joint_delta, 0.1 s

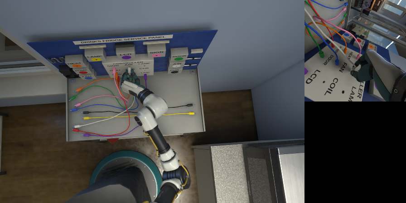R joints 8 29 113 49 -46 -96, 571 -296 221, 92 -23 -32, 22 97 -5, 0, tips 16 37 124, 16 58 125, 7 45 62, -10 43 56, -22 41 51. Torso joints 440. Base. Camera 237 -290 1270, 17 -6 -98, -32 -95 0

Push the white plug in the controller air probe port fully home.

R496485487491537464500t506539478i507463477m500500500r500500500l500500500 B500500500
